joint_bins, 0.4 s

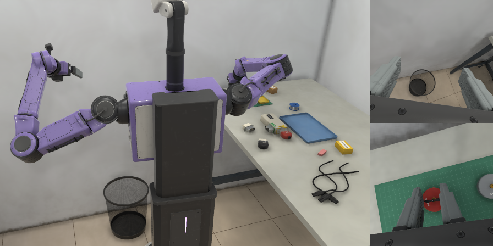R joints 119 59 40 81 89 45 4, 647 -447 51, 51 1 -86, 2 -100 0, 28. L joints 150 117 67 130 71 90 -20, 429 386 275, 73 -36 -58, -32 -93 17, 94. Torso joints 664. Base. Camera -1156 251 906, 85 -20 -49, -22 -97 2

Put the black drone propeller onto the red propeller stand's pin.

127 128 128 128 128 127 128 66 128 128 128 128 128 128 128 255 128 128 128 128
